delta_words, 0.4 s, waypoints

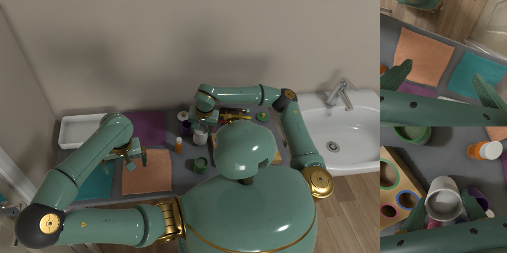R 99 910 689, 0 100 0, -98 0 17, 60. L -164 815 461, 0 100 0, -96 0 -27, 110. Base. Camera 996, 5 79 62, 100 -6 0

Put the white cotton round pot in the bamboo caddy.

R right 36 up 31 away 1 cw 1 close 2 L right 0 B500500500
